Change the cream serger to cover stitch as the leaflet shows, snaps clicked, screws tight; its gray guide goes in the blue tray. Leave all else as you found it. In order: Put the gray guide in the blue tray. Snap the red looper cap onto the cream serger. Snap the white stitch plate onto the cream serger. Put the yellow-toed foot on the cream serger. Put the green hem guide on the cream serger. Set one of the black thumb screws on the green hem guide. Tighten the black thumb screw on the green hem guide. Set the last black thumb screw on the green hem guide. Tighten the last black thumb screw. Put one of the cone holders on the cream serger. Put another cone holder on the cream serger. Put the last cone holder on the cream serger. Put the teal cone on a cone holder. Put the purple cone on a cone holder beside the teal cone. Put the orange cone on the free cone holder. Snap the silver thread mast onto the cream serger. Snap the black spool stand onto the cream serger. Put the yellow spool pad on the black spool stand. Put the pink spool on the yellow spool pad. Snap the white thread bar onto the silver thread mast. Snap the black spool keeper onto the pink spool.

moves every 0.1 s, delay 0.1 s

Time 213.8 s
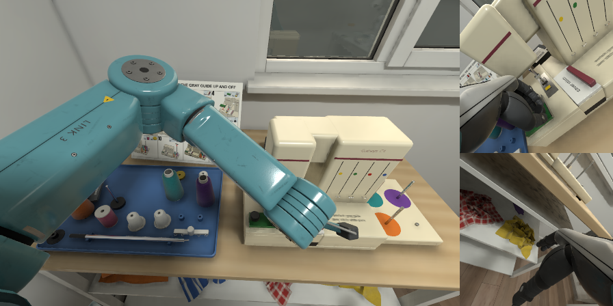C542 R611662257500600500537500593096t515488623i521606624m504606625e592594165 L529603312499600500481500402014t516467624i523438625m506438625e466531325 E522542

L500500501499549500500t500481494i499509497m500508497
L500500500500549500500t500482494e454491505
L500500500500549500500t500483494i499508497
L500500500499549500500m500507497e467487498
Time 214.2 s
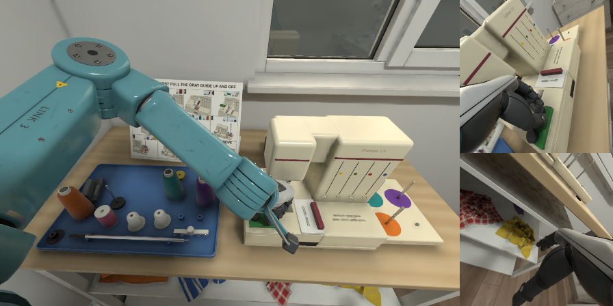C542 R611662257500600500537500593096t515488623i521606624m504606625e592593165 L529603312499600501426500433014t516467624i524438625m506438625e452528326 E522542

L500500500499545500500t500484495i499507498
L500500500499534499500t500485495
L501500500499525499500t500484495
Re500500499 L501500499500521500500e510477494
